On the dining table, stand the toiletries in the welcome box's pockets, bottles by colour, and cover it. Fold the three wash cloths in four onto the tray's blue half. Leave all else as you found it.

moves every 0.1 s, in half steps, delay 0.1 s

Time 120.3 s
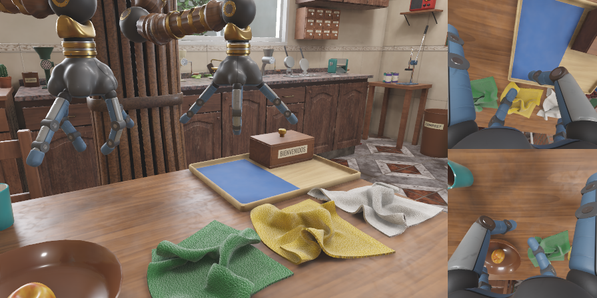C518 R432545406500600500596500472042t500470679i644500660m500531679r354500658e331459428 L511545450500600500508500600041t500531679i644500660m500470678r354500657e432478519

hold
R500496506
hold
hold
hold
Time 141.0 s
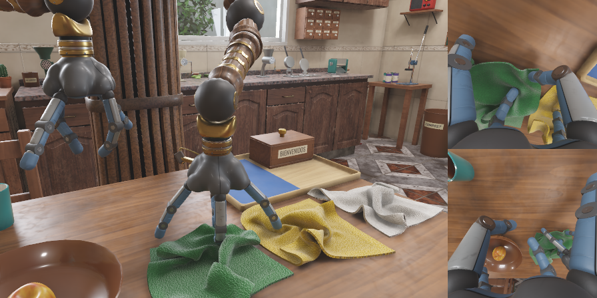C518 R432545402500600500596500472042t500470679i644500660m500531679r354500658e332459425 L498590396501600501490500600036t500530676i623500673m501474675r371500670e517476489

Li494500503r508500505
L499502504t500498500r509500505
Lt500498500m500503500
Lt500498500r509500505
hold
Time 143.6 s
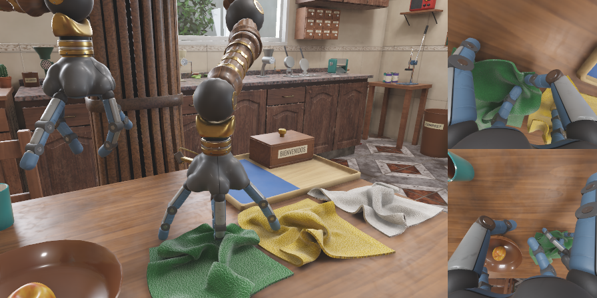C518 R432545402500600500596500472042t500470679i644500660m500531679r354500658e332459425 L498590396501600501490500600015t500520676i616500676m500484674r375500672e516475489

Lt500499500r508500504
L501502504
Lt500499500m500502500
Lt500499500r508500504
Lt500499500
Lt500498500m500502499r509500504
hold
Lm500502499
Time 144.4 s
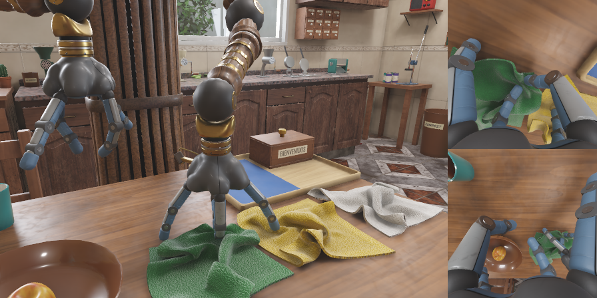C518 R432545402500600500596500472042t500470679i644500660m500531679r354500658e332459425 L498590396502600501490500600011t500518676i616500677m500487675r377500673e516475489

Lr507500504
hold
Lt500499499m500502499
hold
Lt500498499m500503499
Lt500495498i501500500m500508496
Lt500494497m500509495
Li499500500
Lt500495498
hold
hold
Lt500495497
Lm500508496
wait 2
L499500504t500494497
L498496506m500508495
L500492506
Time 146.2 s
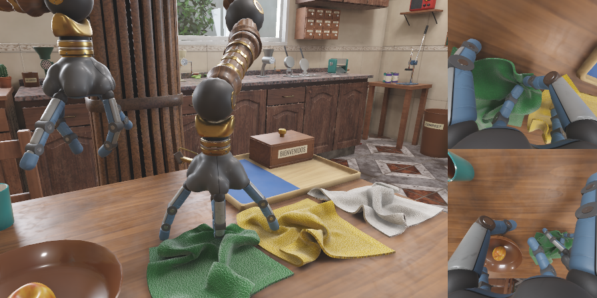C518 R432545402500600500596500472042t500470679i644500660m500531679r354500658e332459425 L498590396502600501490500600006t500515675i615500677m500489674r377501674e516475489

L501488504
L499484504
L501482504
L501480504
L502480507
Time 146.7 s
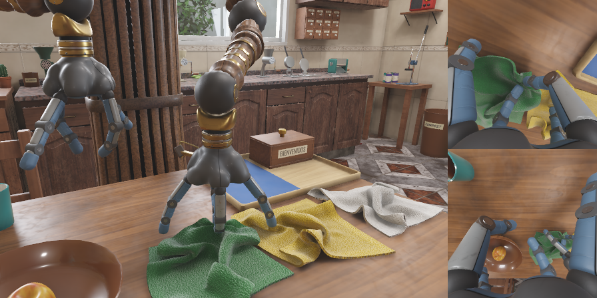C518 R432545402500600500596500472042t500470679i644500660m500531679r354500658e331459425 L498586396500600500490500600006t500515676i615500677m500489674r383500677e518476491

L504480509
L505480512
L507480519
L510482523
L513488528
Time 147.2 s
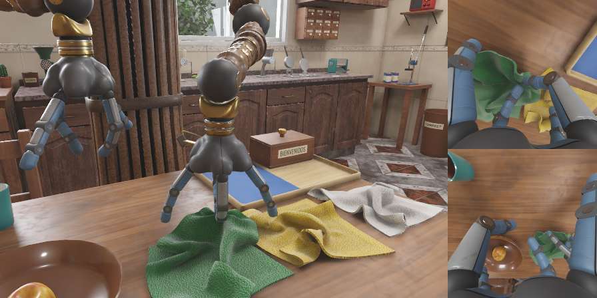C518 R432545402500600500596500472042t500470679i644500660m500531679r354500658e331459425 L499581399500600500490500600006t500515676i615500677m500489674r384500677e522479496

L513490528
L511490530
L511490528
L513490528
L513490528
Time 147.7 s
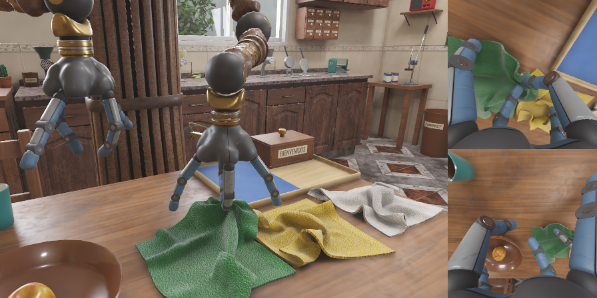C518 R432545402500600500596500472042t500470679i644500660m500531679r354500658e331459425 L503579406500600500490500600006t500515676i615500677m500489674r384500677e524483505

L513490530e510508523
L511492530
L510492525
L509492521
L506494516
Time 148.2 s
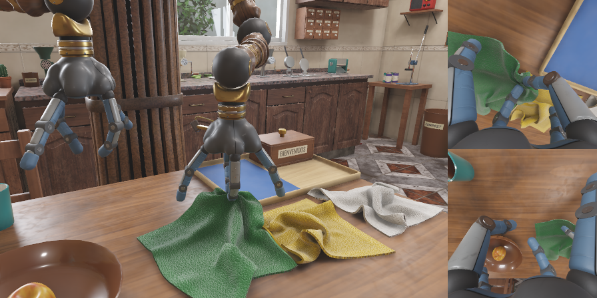C518 R432545402500600500596500472042t500470679i644500660m500531679r354500658e331459425 L506576413500600500490500600006t500515676i615500677m500489674r384500677e526486514

L505496512
hold
hold
hold
R508502502t500498500m500502500 L501498504500502500500
R515506500500498500500t500492500m500507500 L503498505498504499500
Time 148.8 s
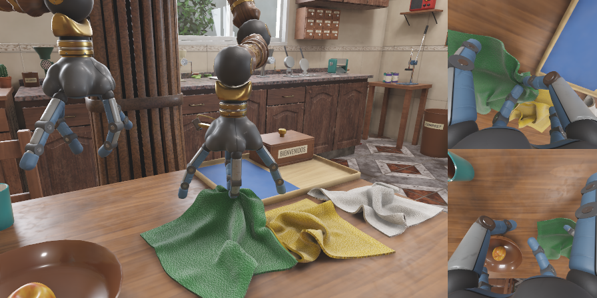C518 R432545402500600500596500472042t500470679i644500660m500531679r354500658e331459425 L506576415500600500490500600006t500515676i615500677m500489674r384500677e526487516

R523512498500496500500m500508500 L503498505498508501500
R532518498500496500500 L505496505499510502500
R540524496500496500500 L504496507498512501500
R547528494498494499500 L504496507497514503500
R549528494498494499500 L504496509497514503500
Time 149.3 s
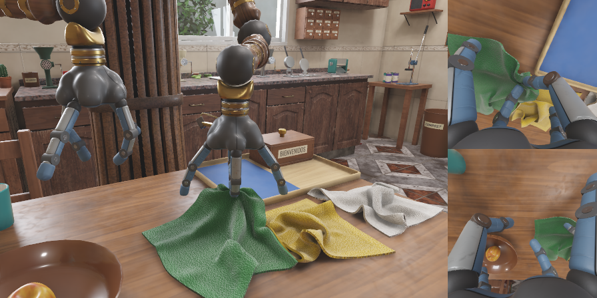C518 R439550401500600500597500475057t500462679i644500660m500538679r354500658e339461422 L507575416499600499498501600006t500515676i615500677m499489674r384500677e526488518

R549528494498494499500 L504496509497514503500
R549528494498494499500 L504496509497514503500
R549528494500494500500 L502494507499514504500
R547528494500494500500 L504496507499514502500
R548528492499494498500 L504496507498514501500
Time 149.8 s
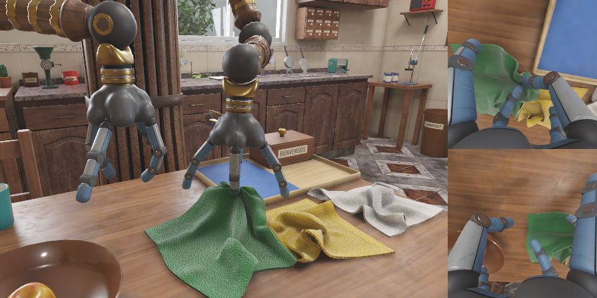C518 R453558398499600500598501481058t500462679i644500660m500539679r354500658e354465419 L508574417495600497512503599006t500515676i615500677m499489674r384500677e528489521

R547530494499494498500 L502496507497514503500
R543532495498494499500 L504496507498512501500
R534536497 L503496505499508502500
R526536497498498499500e538506498 L501498504499504502500
R517534498e529504500 Le510494494
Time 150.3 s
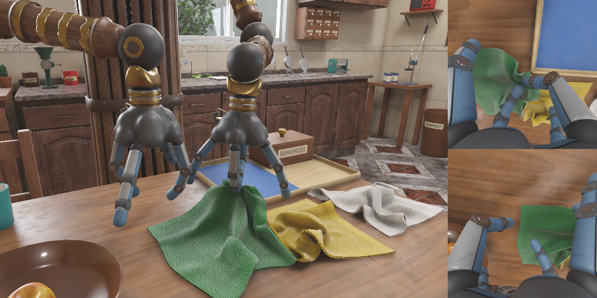C518 R465568396499600500599501486058t500462679i644500660m500539679r354500658e368468417 L509574418493600496524505597006t500515676i615500677m498489674r384500677e529489523

R508532500
R504532501
R502532501
R501532502
R501532504
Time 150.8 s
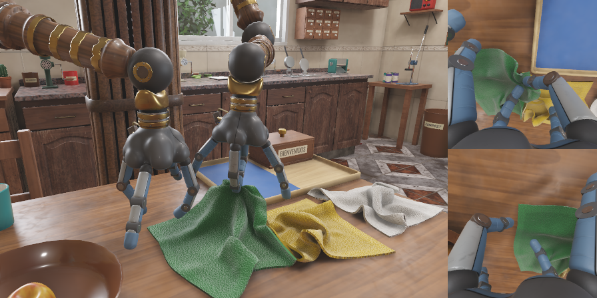C518 R468578395499600500599501487058t500462679i644500660m500539679r354500658e373470419 L509574418493600496524506597006t500515676i615500677m498489674r384500677e530488524

R499528502
R498524499
R499518502
R501510502
R499504502
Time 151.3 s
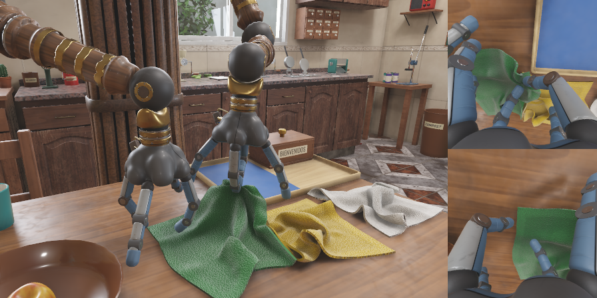C518 R468586396500600500599500487058t500462679i644500660m500539679r354500658e377472421 L509574418493600496524506597006t500515676i615500677m498489674r384500677e530488523

hold
hold
hold
R499498504 L499498502498504501500
R501498504 L501498504497506503500
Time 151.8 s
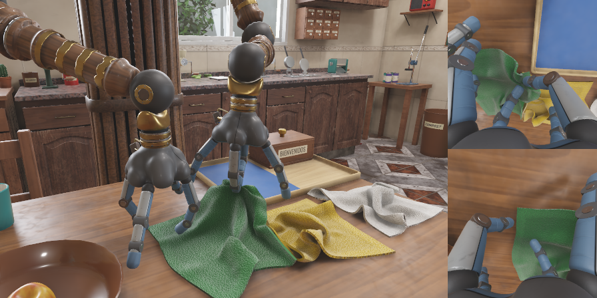C518 R468586396500600500599500487058t500462679i644500660m500539679r354500658e376472421 L509574418493600496525506597006t500515676i615500677m498489674r384500677e530488523

R502498507500502500500 L501498504495508505500
R501496511500504500500 L501498502494510507500
R503496513 L501498502492514508500
R503498513501504498500 L501498504491516510500
R503498513501504498500 L501500504491518510500
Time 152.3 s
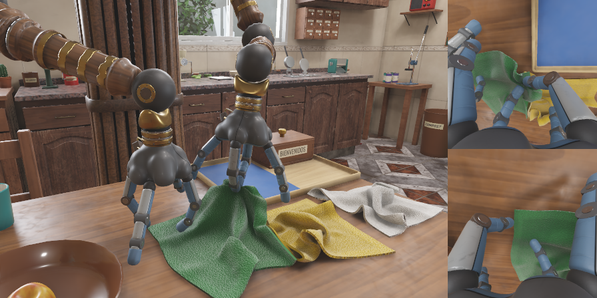C518 R469586398500600500599500485058t500462679i644500660m500539679r354500658e376473422 L509574418486599491534513593006t500515675i615500677m498489674r384500677e530489527

R503498513500504500500 L503500503489518510500
R505500514500504500500e508500500 L501498502491514510500
R505500514500504500500e506500500 L501498502492512508500
R501502511500504500500e506502502 L501498502494508507500
R501506511 L501498504497506505500
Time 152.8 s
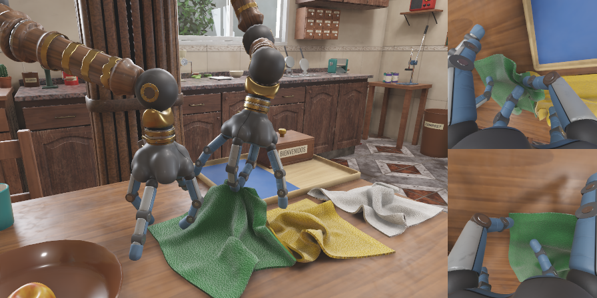C518 R470586401500600500598500480058t500462679i644500660m500539679r354500658e376474423 L509574418476596486545524586006t500515675i615500677m497489674r384500677e531490531

R500508508500502500500
R498508506
R499504502
R499502502
hold
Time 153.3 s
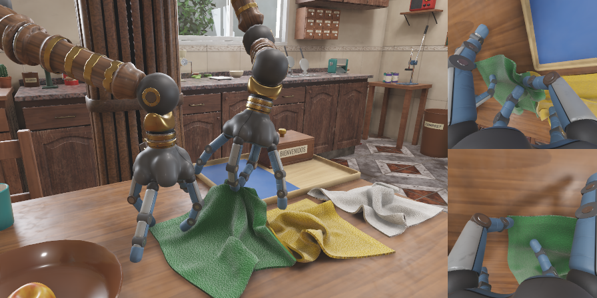C518 R470588402500600500598500479058t500462679i644500660m500539679r354500658e377475424 L509574419474595486547525585006t500515675i615500677m497489674r384500677e531490532

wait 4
R498498499
hold
hold
hold
R499500502
hold
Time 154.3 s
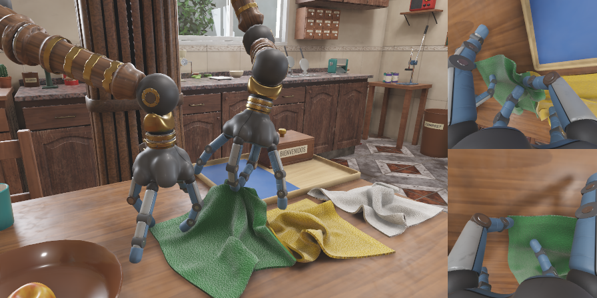C518 R470589402500600500598500479058t500462679i644500660m500539679r354500658e377475424 L509574419474596486546525585006t500515675i615500677m497489674r384500677e531490532

R499500502
R499500502
R499500502
R499500502
R499502502
hold
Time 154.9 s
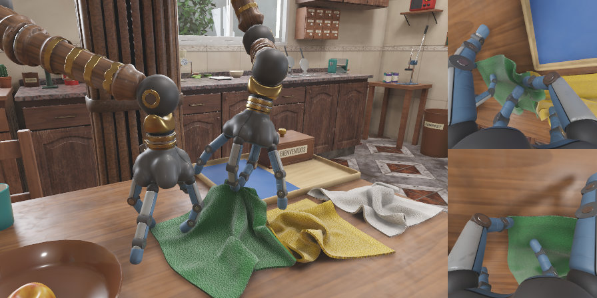C518 R470589402500600500598500479058t500462679i644500660m500539679r354500658e377475424 L509574419474596486546525585006t500515675i615500677m497489674r384500677e531490532

Rt500501500i502500498m500498499
R498500501t500504499i500500499m500493498r503500503
Rt500507497i496500504m500489496r508500506
R499502502i493500506
Rt500505499i492500506m500493498r508500506
Ri492500506r508500506
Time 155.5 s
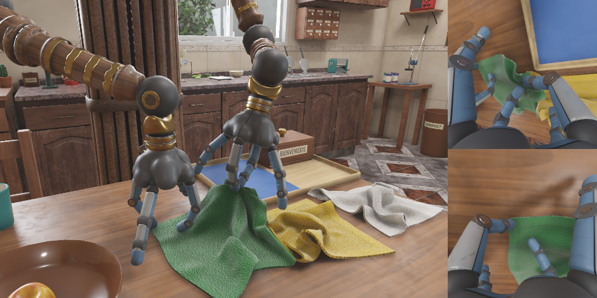C518 R470590402500600500598500479043t500468676i639500664m500530676r361500663e377475425 L509574419474596486546525585006t500515675i615500677m497489674r384500677e531490532

Ri494500504m500499500r508500505
R499500502i495500503m500501501r508500505
Rt500499501i499500501m500503502r508500505
R499502502t500492503i516500488m500510504r484500488
Rt500493503m500507503
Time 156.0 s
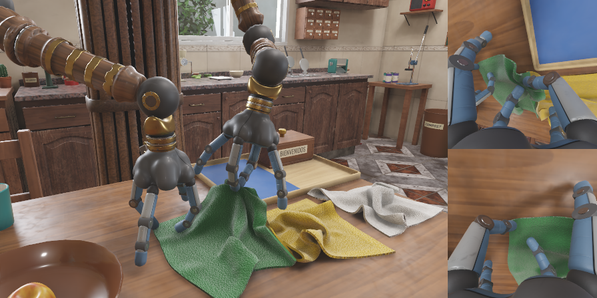C518 R470590402500600500598500479038t500470677i630500670m500528676r372500670e378475425 L509574419474596486546525585006t500515675i615500677m497489674r384500677e531490532

Rt500493503m500507503
R498502501t500498501m500501501r494500495
R498502501t500502500i501500499m500496499r501500502
Rt500506498i496500504m500491497r506500505
Ri492500507r508500506
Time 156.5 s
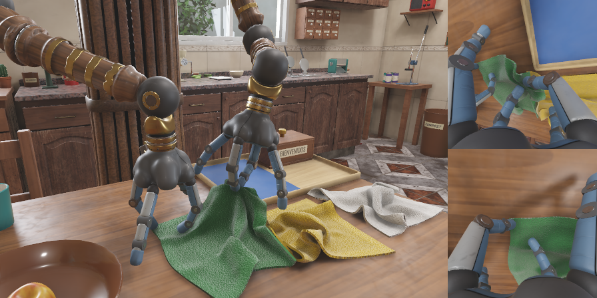C518 R470590402500600500598500479045t500467678i644500660m500532678r355500658e378475425 L509574419474595486546525585006t500515675i615500677m497489674r384500677e531490532

Ri490500508r508500506
Rt500503500i492500506m500496499r508500506
Rt500502500i493500505r508500505
Rr508500505
R499500502t500502500i496500503m500498500r508500505
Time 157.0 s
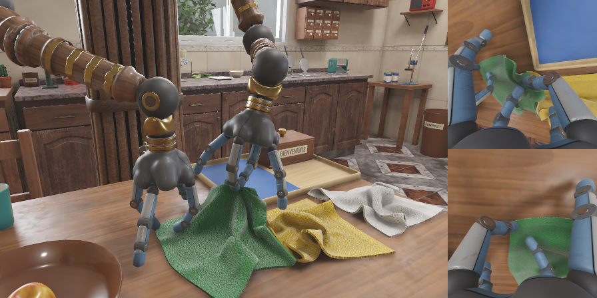C518 R470590402500600500598500479029t500474676i631500669m500523675r368500668e378475425 L509574419474596486546525585006t500515675i615500677m497489674r384500677e531490532

R499502502i496500502r508500505
Ri497500502r508500504
Rt500500501i499500500m500500501r508500504
Rt500501500i497500501m500498500r507500504
Ri498500501m500497499r505500503
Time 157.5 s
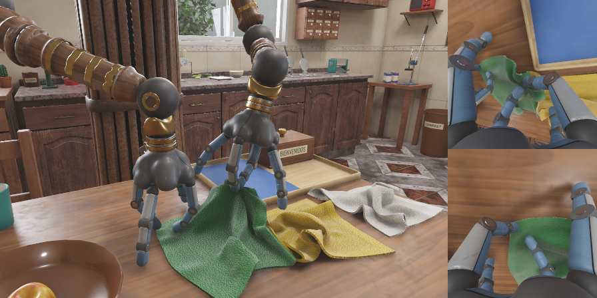C518 R470590402500600500598500479026t500476676i627500672m500522675r380500674e378475425 L509574419474595486546525585006t500515675i615500677m497489674r384500677e531490532

Rt500502500i495500503
Ri494500503r502500501
Ri496500502m500498500
Rt500501500i498500501
R499502502i497500501m500498500
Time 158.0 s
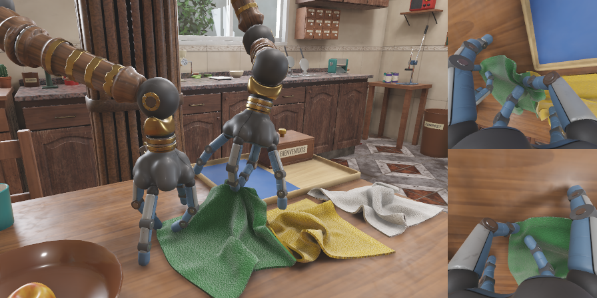C518 R470590402500600500598500479021t500479676i620500675m500519675r384500677e378475425 L509574419474596486546525585006t500515675i615500677m497489674r384500677e531490532

Rt500501500m500498499
hold
Rt500501500i497500501
hold
hold
Rm500499500
hold
hold
Rm499498500
R499502502
hold
Rt500500501
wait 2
Rt500500501m500498500
hold
Rt500501500
Rm500498499
Rt500501500
Rt500502500i501500500m500496498 L499498502
Rt500505498m499492496
hold
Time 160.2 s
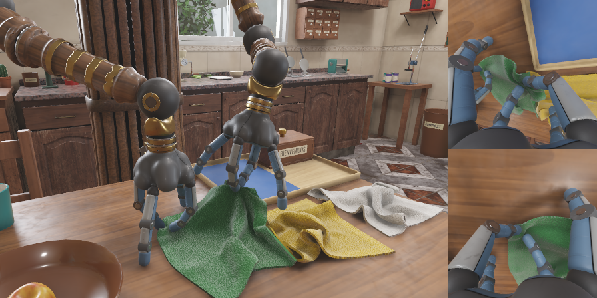C518 R470591402500600500598500479010t500484675i616500677m501513674r384500677e378476425 L509574418474595486546525585006t500515675i615500677m498489674r384500677e531490532

Rt500504499m499493497
Ri499500500
hold
R499502502t500503499m500494497
hold
hold
Rt500504499
Rt500504498
Rm500493496
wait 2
R499496502 L499496502
R499490502 L499492502
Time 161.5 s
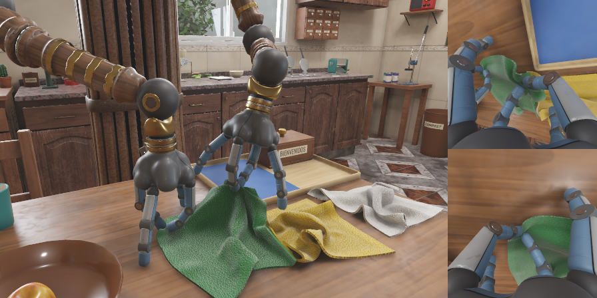C518 R470591402500600500598500479002t500488674i615500677m500510673r384500677e378476425 L509574418474595486546525585006t500515675i615500677m498489674r384500677e531490532

R498484501 L497488503501500498500
R498474501 L493486504499500496500
R498466501 L487484503499500496500
R496464501 L484484504499498496500
R491464502499498498500 L484484504500498494500
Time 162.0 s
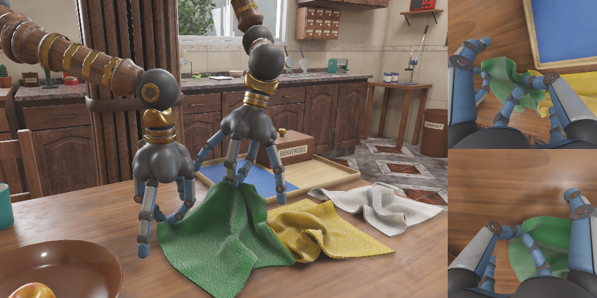C518 R470585402500600500598500479002t500488674i615500677m500510673r384500677e375475424 L508571419476596485547524585006t500515675i615500677m497489674r384500677e531490533

R489464503499496496500 L484484504500498494500
R485464502500494494500 L485484502500498494500
R484464500500494494500 L484484504500500494500
R482466499500494494500e463484492 L484484504500500494500
R481466501500494492500e461484492 L486484505500498494500
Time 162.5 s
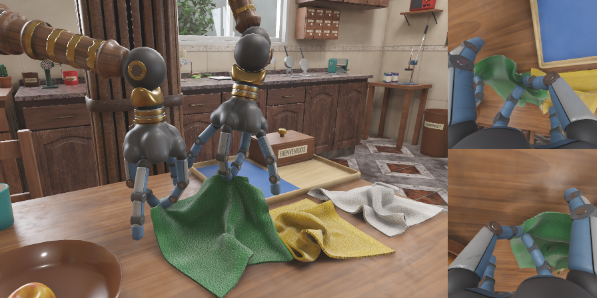C518 R467576401505600499598495483002t500488674i615500677m500510673r384500677e366473423 L504567419482597485547522586006t500515675i615500677m497489674r384500677e528491534

R481466501498492491500 L486484505500498494500
R482466499498492491500 L484484504502498494500e505496491
R481468501500494492500 L484484504500500494500e505494491
R481468501500494494500m500493496 L486484505500500494500e502498494
R483470502500494494500 L489486503
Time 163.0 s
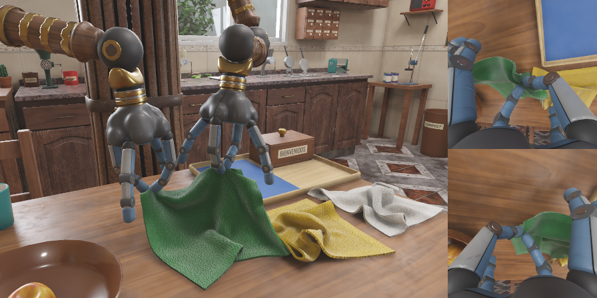C518 R462566401513599498599487490002t500488674i615500677m500510673r384500677e354468423 L500563419488598484547519586006t500515675i615500677m497489674r384500677e528492533

R487476501500494494500 L489488503501498496500
R490482499 L493492504
R493488502501498498500 L495494503499500498500
R497492503
R499496502
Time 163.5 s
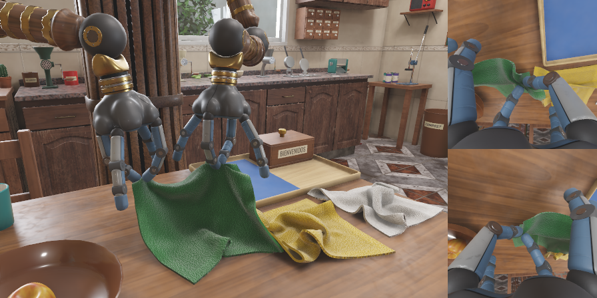C518 R458561401518598499598482494002t500488674i615500677m500510673r384500677e347466423 L498560420492598484547518587005t500515675i615500677m497489674r384500677e527492533

hold
hold
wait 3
R501500502
hold
R501498502
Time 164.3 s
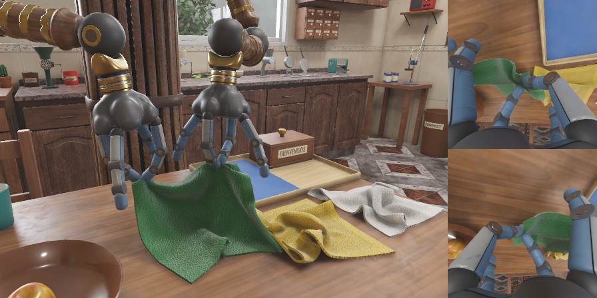C518 R458561401518598499598482494002t500488674i615500677m500510673r384500677e347466423 L498560420492598484547518587005t500515675i615500677m497489674r384500677e527492533

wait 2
R497492503 L497492503
R493486502 L493486504
R487478501 L486480505
R481472501 L481474503
R477464500 L476464504
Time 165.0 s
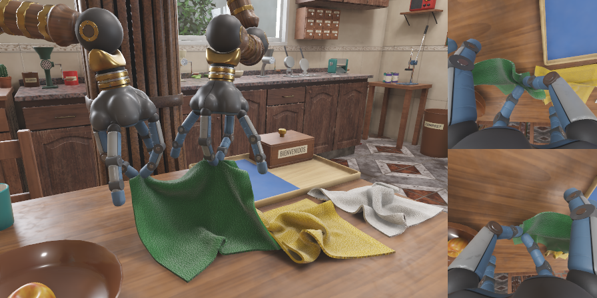C518 R456557401518598499598482494002t500488674i615500677m500510673r384500677e343464423 L495557420492598484547518587005t500515675i615500677m497489674r384500677e526492532

R475460502 L472460503
R473458501 L472458503
R473458499 L472458503
R473456499 L472458503
R473456501 L472458505
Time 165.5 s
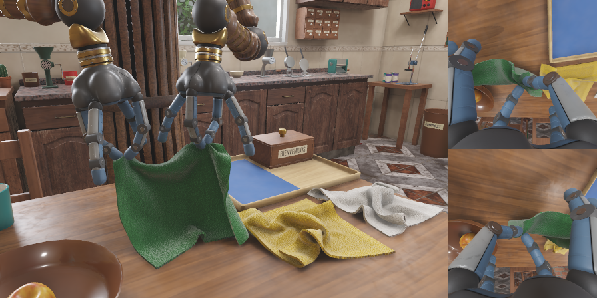C518 R450547400518598498598482494002t500488674i615500677m500510673r384500677e336460422 L488547420492598484547518587005t500515675i615500677m497489674r384500677e526492530

R475458502 L472458505501500502500e506492477
R472460505 L469460506e506492477
R471460509 L470462511500500500500e500494484
R469462515 L469464516e496498491
R469468523 L467470524
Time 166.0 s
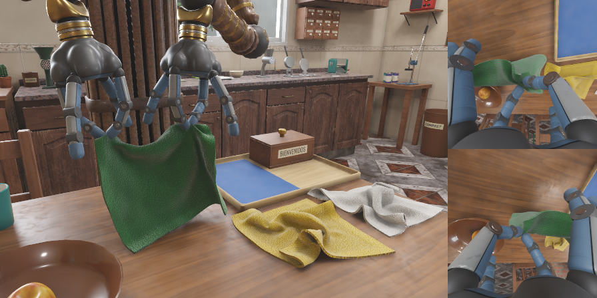C518 R442536400518598498598482494002t500488674i615500677m500510673r384500677e328454423 L480536421492598484546518587005t500515675i615500677m497489674r384500677e526491526

R468474529 L466474528
R468478533 L468478533
R468482535 L469482537
R467484537 L467484537
R469484537 L469484537
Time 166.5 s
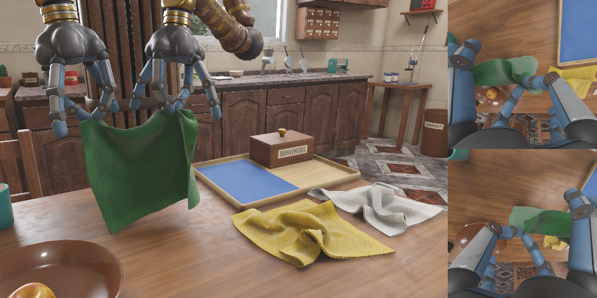C518 R432529408518598498598482494002t500488674i615500677m500510673r384500677e318450428 L471529429491598484546518587005t500515675i615500677m497489674r384500677e521493528

R469484537 L469484539
R469486537 L469486539e487506509
R469486537 L469486539e490504508
R469484537 L469486537
R472486534 L473486532
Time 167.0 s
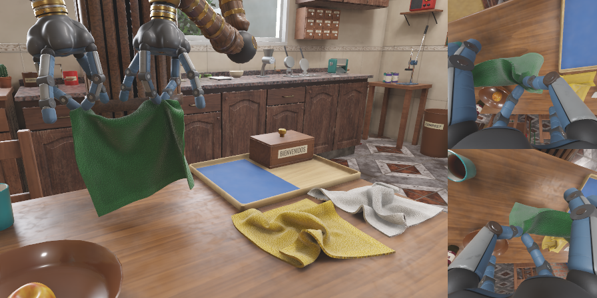C518 R424525417518598498598482494002t500488674i615500677m500510673r384500677e308447435 L461525438492598484546518587005t500515675i615500677m497489674r384500677e516495533

R478488529 L478488529
R484492521 L484492523
R490494514 L490494514
L495498509
R501498504
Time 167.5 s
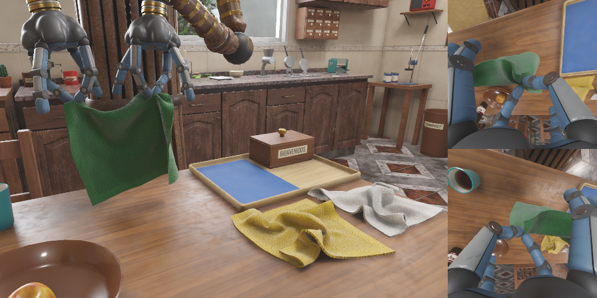C518 R418523424518598498598482494002t500488674i615500677m500510673r384500677e303444440 L456522445492598484546518587005t500515675i615500677m497489674r384500677e514496535

hold
hold
hold
hold
hold
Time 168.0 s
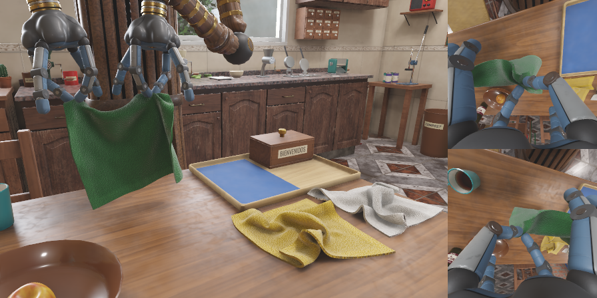C518 R418523424518598499598482494002t500488674i615500677m500510673r384500677e303444440 L456522445492598485546518587005t500515675i615500677m497489674r384500677e514496535

hold
hold
hold
hold
hold
